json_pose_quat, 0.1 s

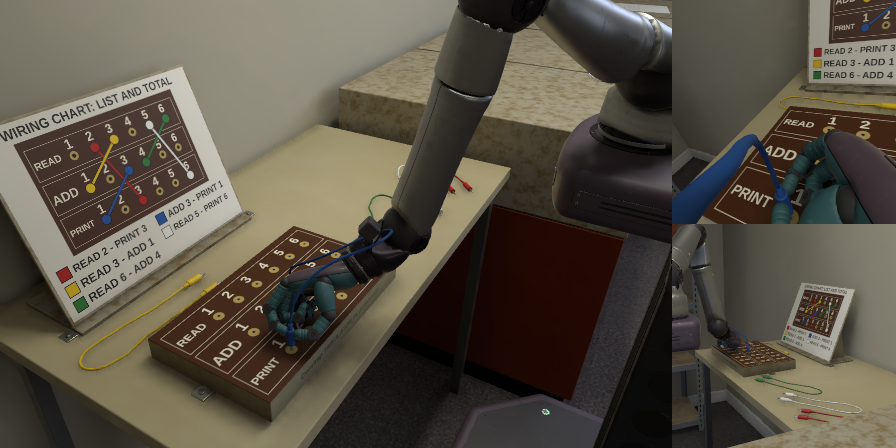R 410 469 61, -9 74 -66, 99 16 5, 1, tips 19 34 106, 19 57 108, 7 44 67, -10 42 59, -21 41 54. Base. Camera 52 927 612, 44 -73 -52, -85 -52 0
{"arm": {"position": [0.410, 0.469, 0.061], "rotation": [0.298, -0.585, -0.700, -0.281], "gripper": 0.001, "thumb": [0.019, 0.034, 0.106], "index": [0.019, 0.057, 0.108], "middle": [0.007, 0.044, 0.067], "ring": [-0.010, 0.042, 0.059], "little": [-0.021, 0.041, 0.054]}, "base": [0.000, 0.000, 0.000]}

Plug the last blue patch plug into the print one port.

{"arm": {"position": [0.409, 0.469, 0.060], "gripper": 0.000, "thumb": [0.020, 0.050, 0.097], "index": [0.022, 0.042, 0.099], "middle": [0.007, 0.045, 0.065], "little": [-0.021, 0.042, 0.053]}}
